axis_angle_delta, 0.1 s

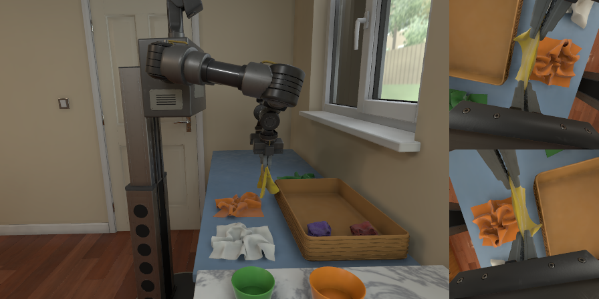R 406 -75 980, -2 22 -98, 100 9 0, 4. L 398 29 980, 2 -21 -98, -100 -9 0, 4. Base. Camera 332 -1137 1299, -9 97 -22, 100 8 -2

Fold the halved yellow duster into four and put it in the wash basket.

right position: 0.1 -0.1 -1.1; rotation: -0.86 -0.12 -0.50 0.1; gripper: 0.5
left position: 0.0 -0.1 -1.1; rotation: 0.43 0.05 -0.90 0.1; gripper: 0.0
